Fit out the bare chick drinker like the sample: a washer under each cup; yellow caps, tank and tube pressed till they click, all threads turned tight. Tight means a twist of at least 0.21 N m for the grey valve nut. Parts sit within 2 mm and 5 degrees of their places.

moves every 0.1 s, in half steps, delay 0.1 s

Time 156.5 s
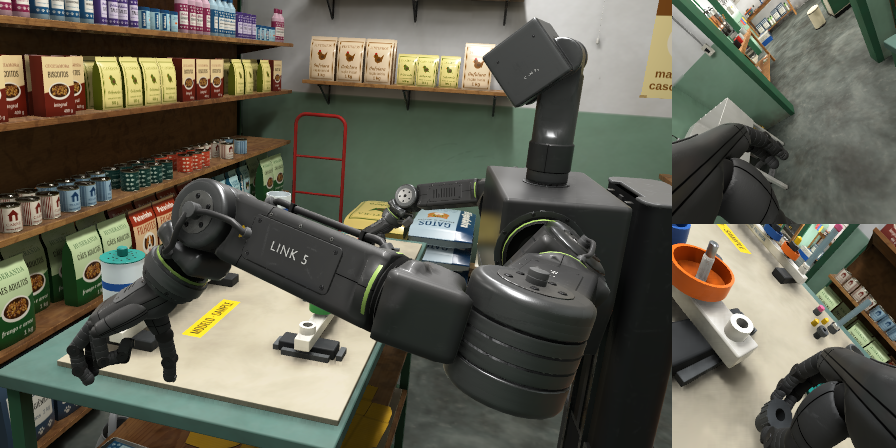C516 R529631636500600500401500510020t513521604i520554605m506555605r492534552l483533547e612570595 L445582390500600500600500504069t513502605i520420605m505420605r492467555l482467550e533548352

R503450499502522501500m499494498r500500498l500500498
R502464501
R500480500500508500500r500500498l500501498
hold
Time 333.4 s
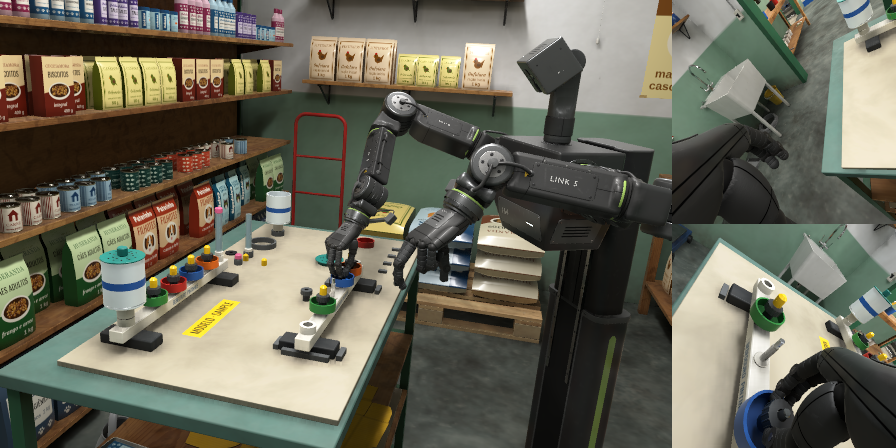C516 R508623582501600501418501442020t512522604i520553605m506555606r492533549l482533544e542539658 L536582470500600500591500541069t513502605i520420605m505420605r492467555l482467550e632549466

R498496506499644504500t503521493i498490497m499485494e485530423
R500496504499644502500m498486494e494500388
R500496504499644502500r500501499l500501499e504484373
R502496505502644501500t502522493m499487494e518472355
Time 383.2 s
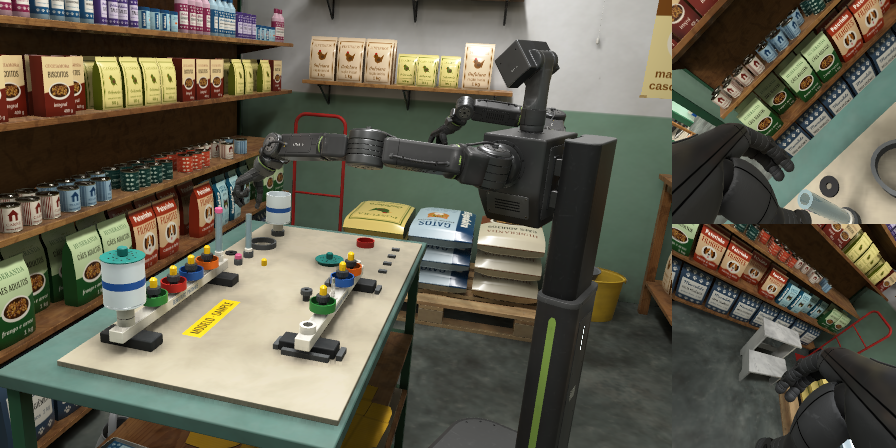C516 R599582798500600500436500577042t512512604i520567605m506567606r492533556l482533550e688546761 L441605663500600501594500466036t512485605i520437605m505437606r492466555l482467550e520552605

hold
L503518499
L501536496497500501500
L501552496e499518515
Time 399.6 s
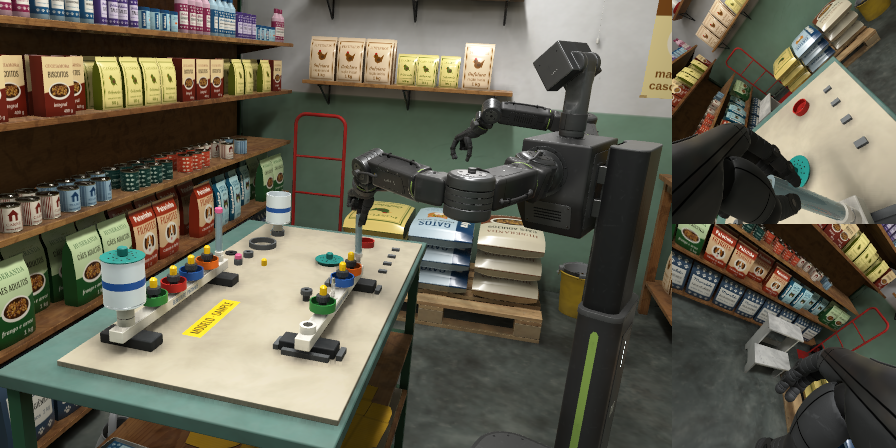C516 R618582780500600500436500577042t512512604i520567605m506567606r492533556l482533550e706546742 L520601616489599509498509400007t511470604i520455605m505447607r492464547l483467545e566561530

L501500498
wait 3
L501498498
L501494498
L500494500
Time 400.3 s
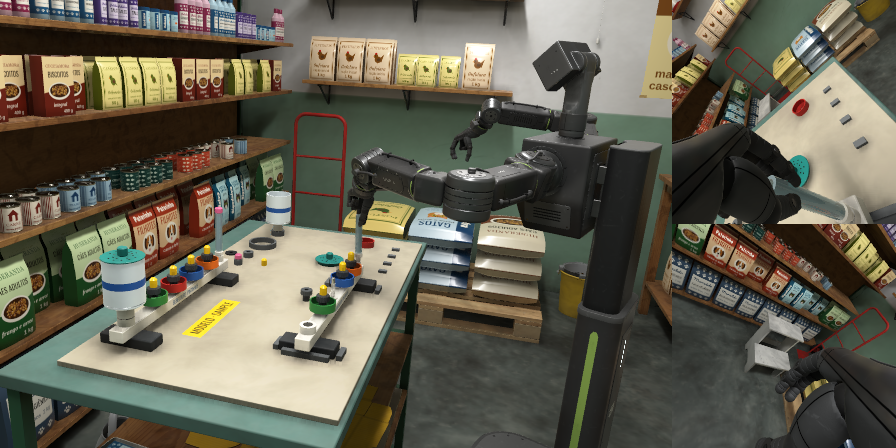C516 R618582780500600500436500577042t512512604i520567605m506567606r492533556l482533550e706546742 L520601616489599509498508400007t511470604i520455605m505447607r492464547l483467545e566561530

L497496501
L497500501
L498506499
L501512498
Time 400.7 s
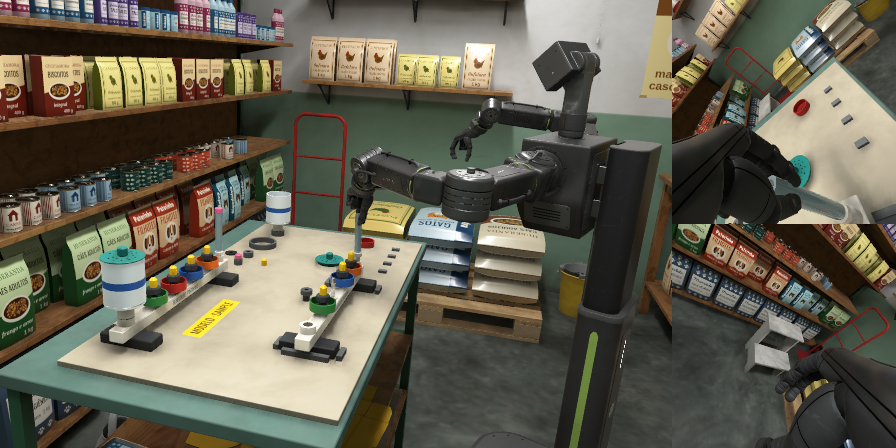C516 R618582780500600500436500577042t512512604i520567605m506567606r492533556l482533550e706546742 L519601616489599509498508400007t511470604i520455605m505447607r492464547l483467545e565561530

L503514499
L503498499
hold
hold
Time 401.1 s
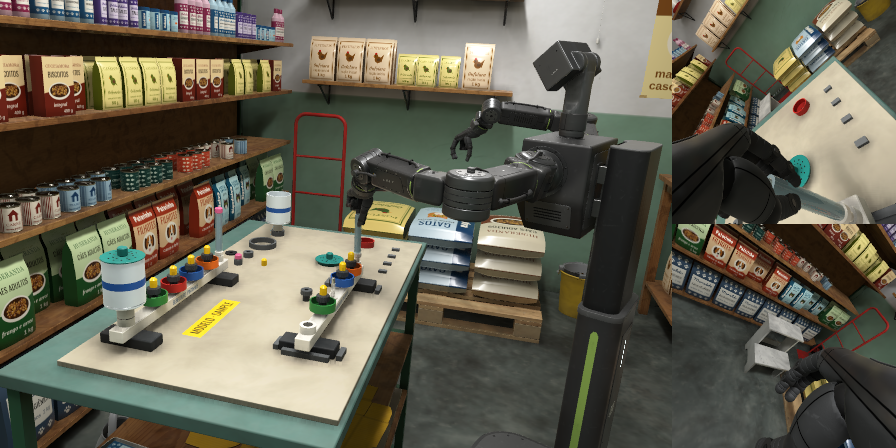C516 R618582780500600500436500577042t512512604i520567605m506567606r492533556l482533550e706546742 L519601616489599509498508400007t511470604i520455605m505447607r492464547l483467545e565561530

hold
hold
hold
hold
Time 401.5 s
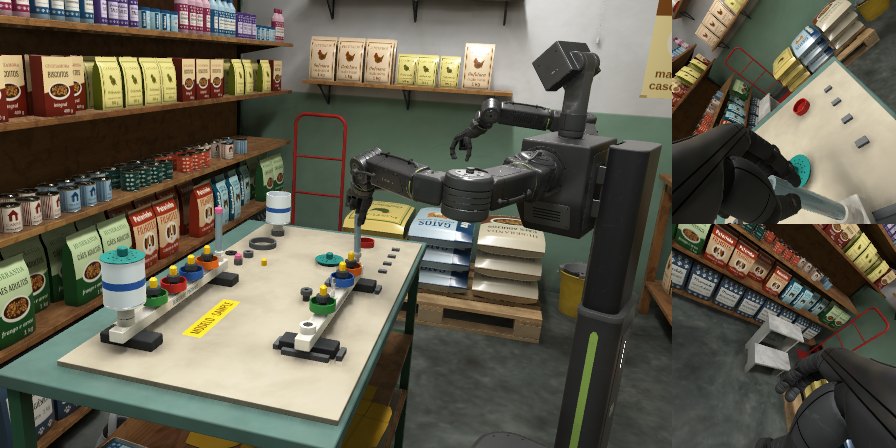C516 R618582780500600500436500577042t512512604i520567605m506567606r492533556l482533550e706546742 L519601616489599509498508400007t511470604i520455605m505447607r492464547l483467545e565561530

L501502498
L501506498
L501510498
L503514497
L501498498
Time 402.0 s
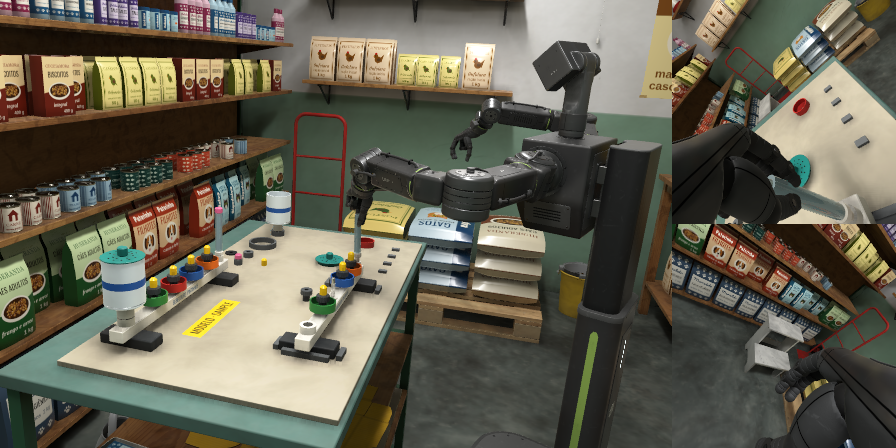C516 R618582780500600500436500577042t512512604i520567605m506567606r492533556l482533550e706546742 L519601616489599509498509400007t511470604i520455605m505447607r492464547l483467545e565561530

hold
hold
hold
hold
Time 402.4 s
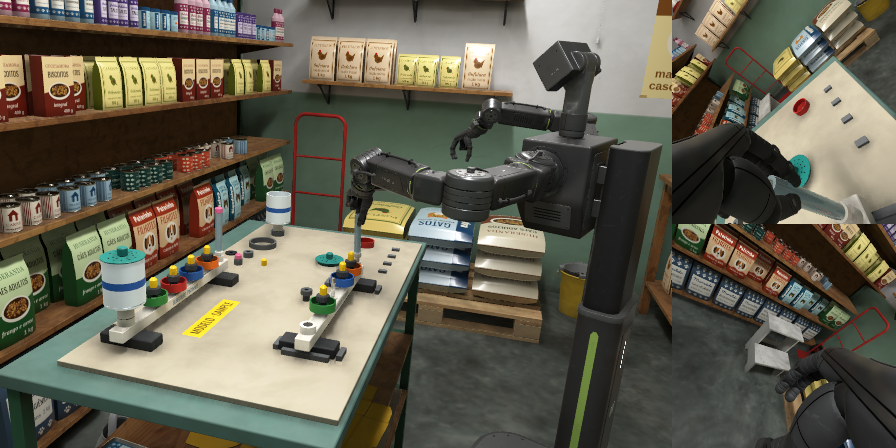C516 R618582780500600500436500577042t512512604i520567605m506567606r492533556l482533550e706546742 L519601616489599509498508400007t511470604i520455605m505447607r492464547l483467545e565561530

hold
hold
L503496499
L503494499
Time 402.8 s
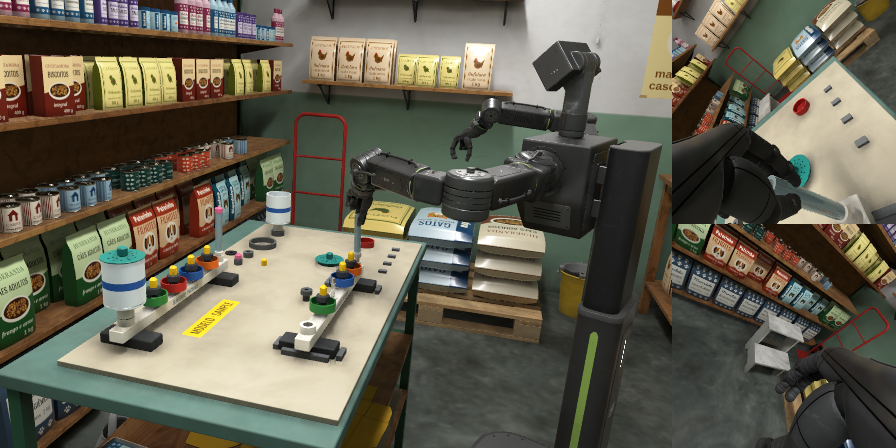C516 R618582780500600500436500577042t512512604i520567605m506567606r492533556l482533550e706546742 L519601616489599509498508400007t511470604i520455605m505447607r492464547l483467545e565561530

hold
L501498498
L501504498
L501510498
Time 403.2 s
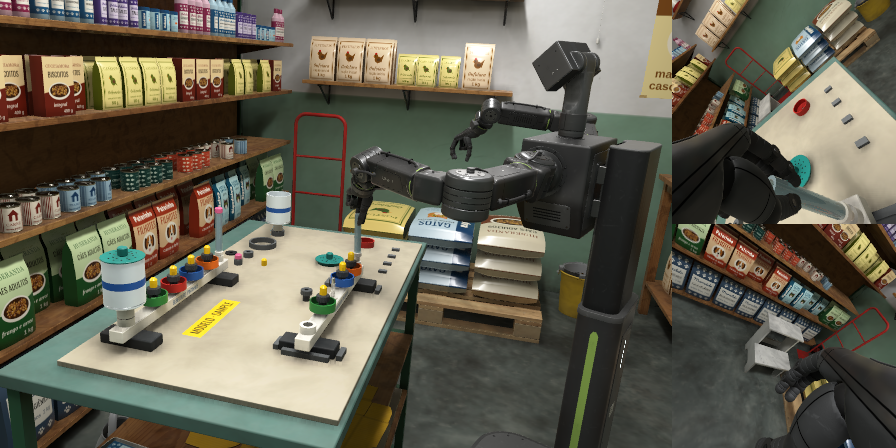C516 R618582780500600500436500577042t512512604i520567605m506567606r492533556l482533550e706546742 L519601616489599509498508400007t511470604i520455605m505447607r492464547l483467545e565561530

L503512499
L503514499
L501498498
hold
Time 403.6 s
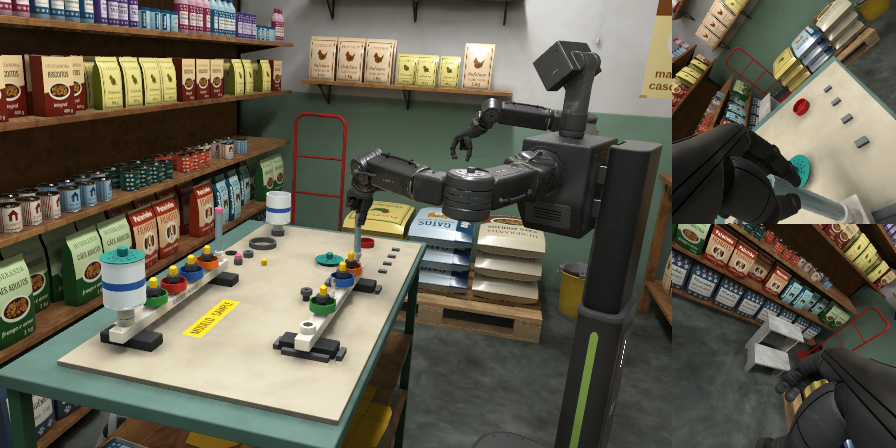C516 R618582780500600500436500577042t512512604i520567605m506567606r492533556l482533550e706546742 L519601616489599509498509400007t511470604i520455605m505447607r492464547l483467545e565561530

hold
hold
hold
hold
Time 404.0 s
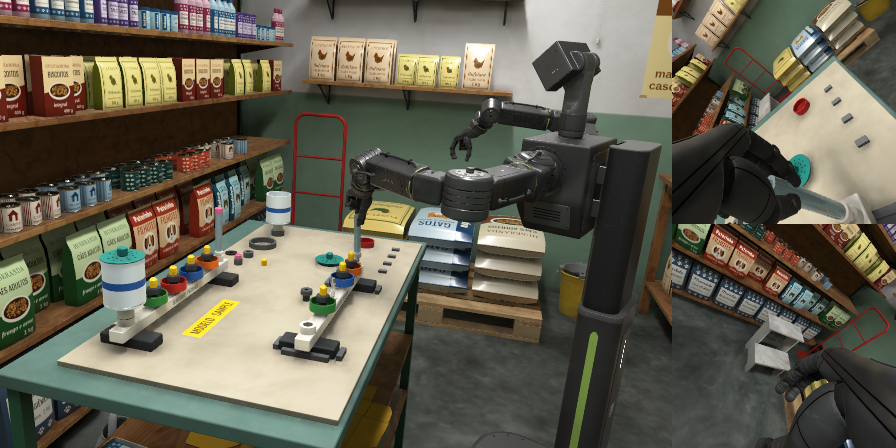C516 R618582780500600500436500576042t512512604i520567605m506567606r492533556l482533550e706546742 L519601616489599509498508400007t511470604i520455605m505447607r492464547l483467545e565561530

L503498499
L503496499
L503494499
hold
L501498498
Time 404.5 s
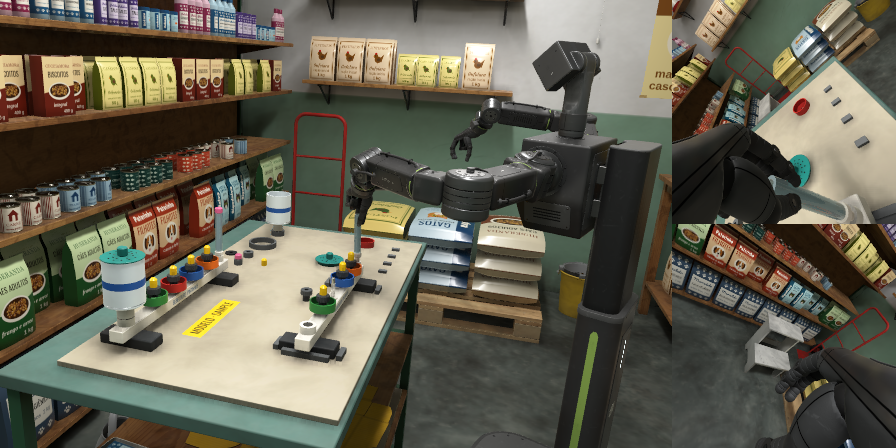C516 R618582780500600500436500577042t512512604i520567605m506567606r492533556l482533550e706546742 L519601616489599509498508400007t511470604i520455605m505447607r492464547l483467545e565561530

L501504498
L501510498
L501514498
L503514499
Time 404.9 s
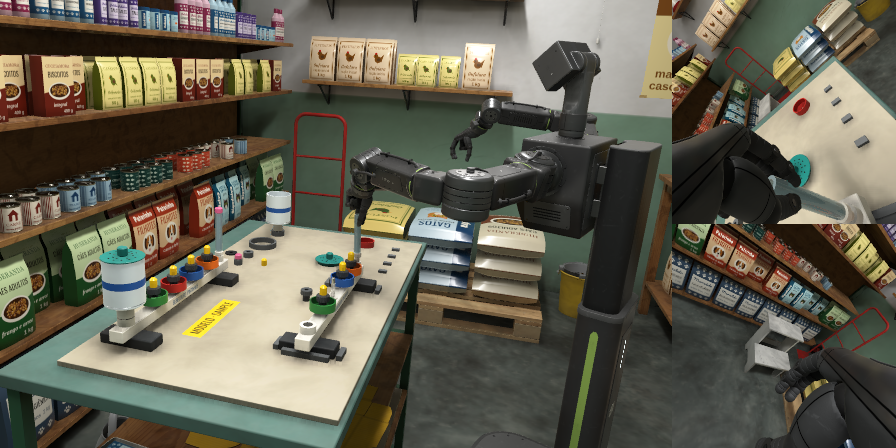C516 R618582780500600500436500577042t512512604i520567605m506567606r492533556l482533550e706546742 L519601616489599509498509400007t511470604i520455605m505447607r492464547l483467545e565561530

L501498498
hold
hold
hold
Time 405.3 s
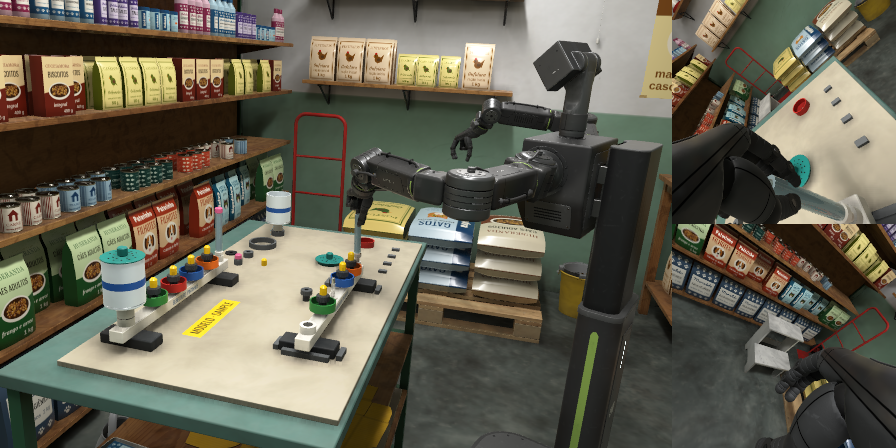C516 R618582780500600500436500577042t512512604i520567605m506567606r492533556l482533550e706546742 L519601616489599509498508400007t511470604i520455605m505447607r492464547l483467545e565561530

hold
hold
L503496499
L503494499501500503500
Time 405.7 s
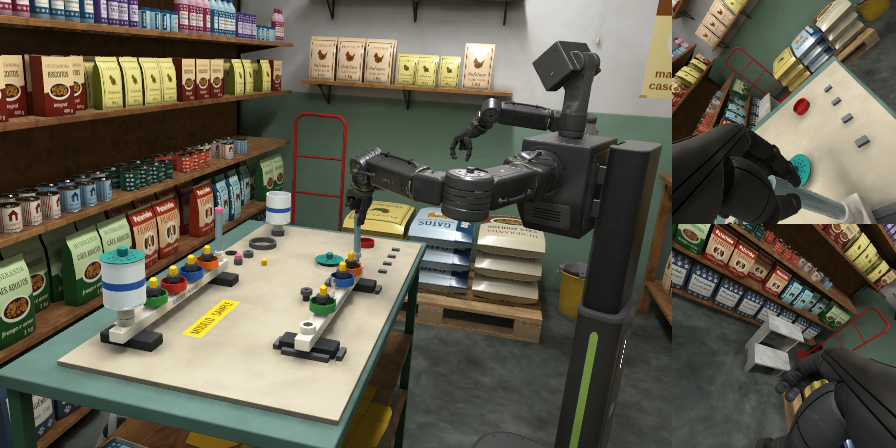C516 R618582780500600500436500577042t512512604i520567605m506567606r492533556l482533550e706546742 L519601616489599509498508400007t511470604i520455605m505447607r492464547l483467545e565561530

L507494498504500506500
L510496497506500511500
L510496497507500509500
hold
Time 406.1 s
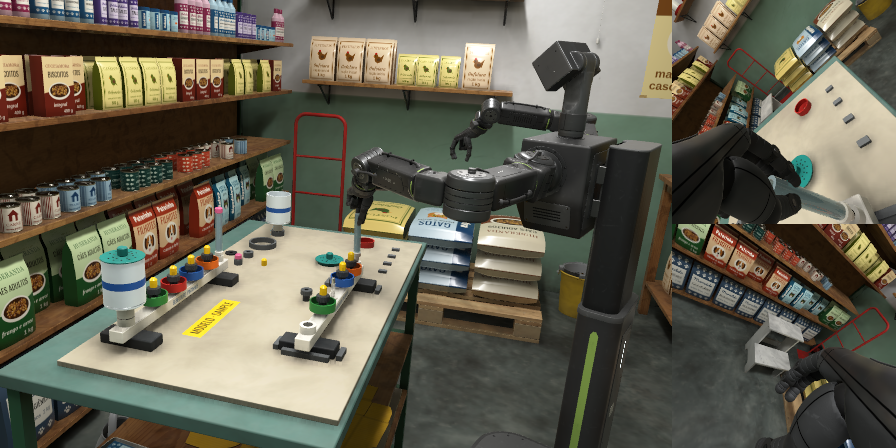C516 R618582780500600500436500576042t512512604i520567605m506567606r492533556l482533550e706546742 L519600616485598511498510401007t511470604i520455605m505447607r492464547l483467545e567562528

hold
L503500499
hold
hold
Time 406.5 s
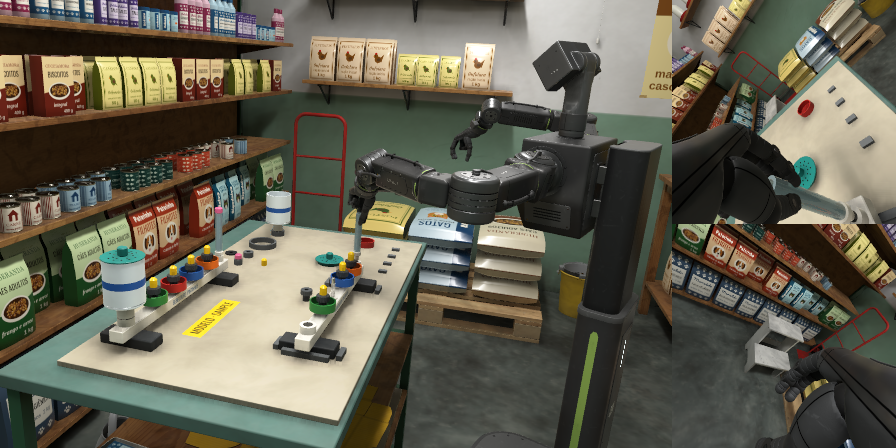C516 R618582780500600500436500577042t512512604i520567605m506567606r492533556l482533550e706546742 L520600616484598512497512401007t511470604i520455605m505447607r492464547l483467545e568562528

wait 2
L503500499
L503502499
L503508497
L503510497
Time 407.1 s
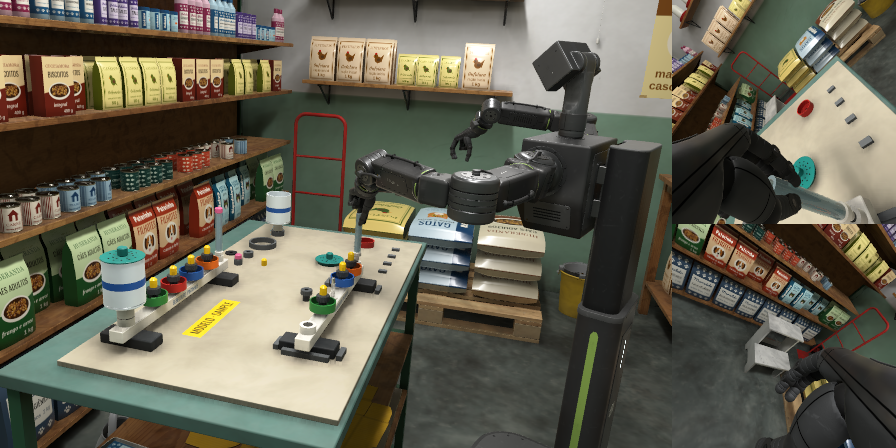C516 R618582780500600500436500577042t512512604i520567605m506567606r492533556l482533550e706546742 L520601616484598512497512401007t511470604i520455605m505447607r492464547l483467545e568562528

L503514499
L503514499
L501514498
L501512498
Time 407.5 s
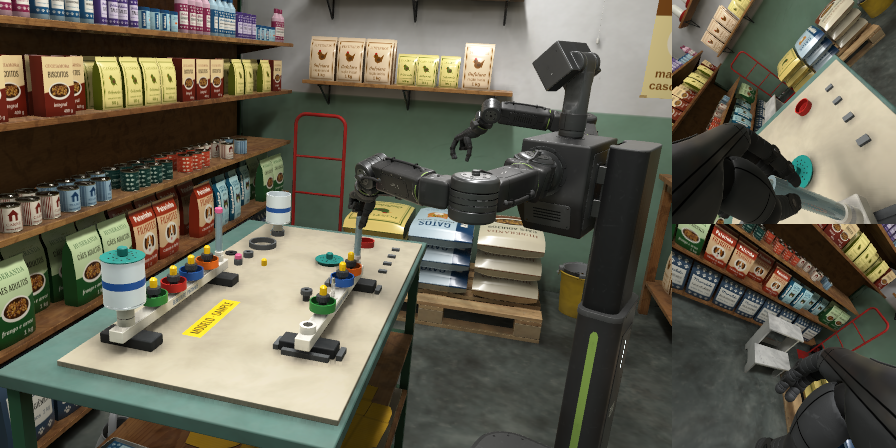C516 R618582780500600500436500577042t512512604i520567605m506567606r492533556l482533550e706546742 L520603616484598512497512401007t511470604i520455605m505447607r492464547l483467545e568562528

hold
hold
L503502499
hold
hold
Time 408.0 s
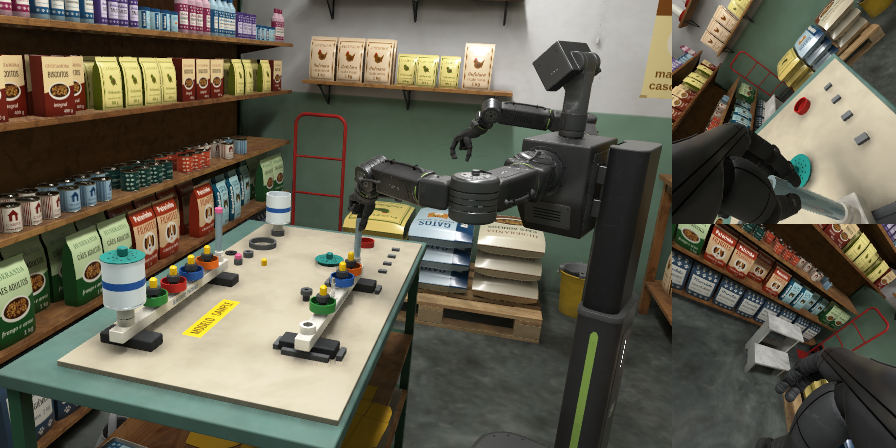C516 R618582780500600500436500577042t512512604i520567605m506567606r492533556l482533550e706546742 L520604616484598512497512401007t511470604i520455605m505447607r492464547l483467545e568562528

Lt501492497i500502499m500507497l500501501
Lt500498500i500501500m500502500l500500501
L501502498500502500500t500501500i500499500m500499500l500499500
L501500498t500501500i500498500m500499500l500499499
L501492498t500502500i500497500m500498500
L503478499t500502500i500497500m500498500
